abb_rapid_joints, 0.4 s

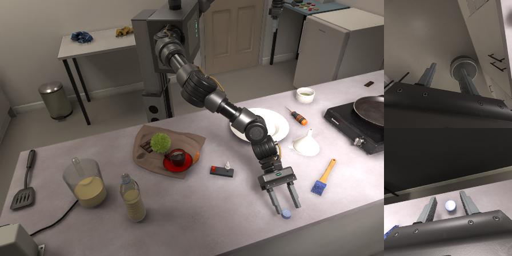R joints 87 60 -124 60 -31 -35 -30, 604 -791 46, 42 -72 -55, -86 -50 -1, 56. L joints 131 31 -131 90 -72 34 -49, 561 324 254, 0 0 -100, -20 -98 0, 55. Torso joints 779. Base. Camera 454 -1348 796, -21 76 -62, 97 21 -6
T_ROB_R: MoveAbsJ [87.5,60.2,-123.7,59.7,-30.9,-35.0,-30.3], vmax, fine, tool0;
T_ROB_R: g_MoveTo 56.0;
T_ROB_L: MoveAbsJ [130.6,30.6,-131.4,90.4,-72.0,33.8,-49.0], vmax, fine, tool0;
T_ROB_L: g_MoveTo 55.0;
Set_torso [779.4];
Set_base [0.0,0.0,0.0];

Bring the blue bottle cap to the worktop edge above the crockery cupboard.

T_ROB_R: MoveAbsJ [84.3,59.0,-123.5,58.2,-29.0,-35.0,-29.3], vmax, fine, tool0;
Set_base [-0.1,0.0,0.0];
